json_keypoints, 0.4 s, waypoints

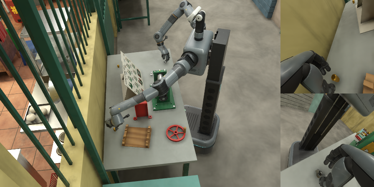R 376 -189 50, 0 0 -100, -76 65 0, 34, tips 17 22 124, 26 72 125, 6 72 125, -13 41 66. L 477 685 59, 1 1 -100, -93 36 -1, 34, tips 17 -21 123, 26 -72 125, 6 -72 125, -13 -40 66. Base. Camera -245 1540 1547, 33 -60 -73, -92 -39 -9
{"right": {"points": [375.6, -189.2, 170.1, 396.6, -206.6, 50.1, 355.5, -171.5, 50.0], "thumb": [17.0, 21.7, 123.7], "index": [25.8, 72.3, 124.9], "middle": [5.6, 72.2, 124.6], "ring": [-13.2, 40.6, 66.3]}, "left": {"points": [475.9, 684.2, 179.1, 451.7, 694.4, 59.0, 502.1, 675.1, 59.3], "thumb": [16.8, -21.4, 123.3], "index": [25.8, -71.9, 124.6], "middle": [5.6, -72.0, 124.8], "ring": [-13.1, -40.2, 66.4]}, "base": [0.0, 0.0, 0.000]}

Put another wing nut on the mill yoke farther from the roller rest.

{"right": {"points": [373.7, -188.8, 136.8, 395.7, -206.5, 17.1, 354.5, -171.3, 16.6], "thumb": [17.0, 22.2, 123.6], "index": [25.7, 72.4, 124.9], "middle": [5.6, 72.3, 124.6], "ring": [-13.2, 40.7, 66.1]}, "left": {"points": [476.0, 683.9, 179.4, 451.7, 694.3, 59.3, 502.3, 674.9, 59.6], "thumb": [16.9, -21.3, 123.3], "index": [25.7, -71.9, 124.6], "middle": [5.6, -72.8, 124.3], "ring": [-13.2, -39.7, 66.5]}}
